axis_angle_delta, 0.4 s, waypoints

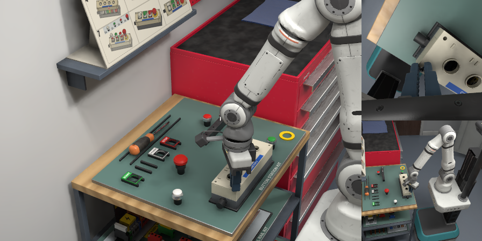R 364 21 889, 1 0 -100, 65 -76 1, 8. Base. Camera -116 1024 1799, 45 -71 -54, -85 -52 -3

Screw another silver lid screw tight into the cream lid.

position: 0.0 -0.1 -0.3; rotation: 0.00 0.00 -1.00 23.5; gripper: 0.0
